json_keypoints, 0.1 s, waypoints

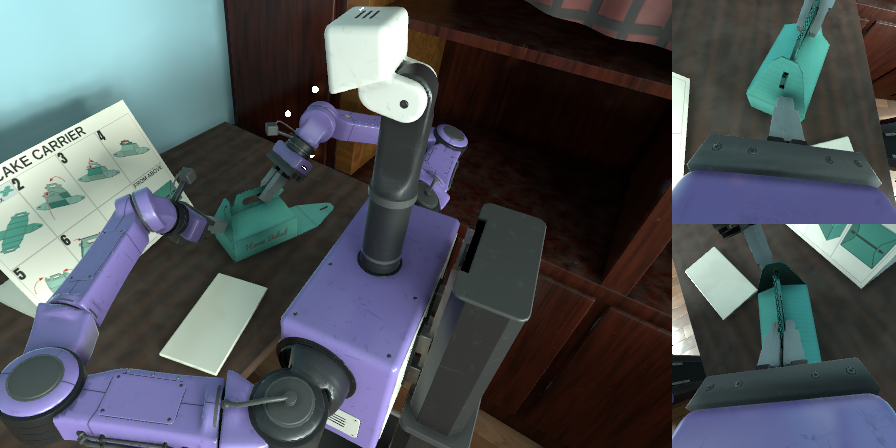R 399 -207 900, 33 63 -70, 89 -45 0, 8. L 442 -93 871, -16 -75 -64, -98 21 0, 0. Base. Camera -66 467 1525, 29 -70 -66, -90 -44 7
{"right": {"points": [360.0, -283.4, 984.3, 386.8, -201.0, 900.2, 411.5, -213.6, 900.3]}, "left": {"points": [461.7, -3.0, 948.4, 432.2, -90.7, 871.3, 451.8, -94.9, 871.3]}, "base": [0.0, 0.0, 0.000]}

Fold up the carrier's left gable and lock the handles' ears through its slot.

{"right": {"points": [360.3, -283.3, 982.2, 390.4, -201.9, 898.8, 408.2, -211.0, 898.7]}, "left": {"points": [459.2, -8.2, 946.4, 430.2, -96.0, 869.3, 450.1, -100.3, 869.4]}, "base": [0.1, 0.0, 0.000]}
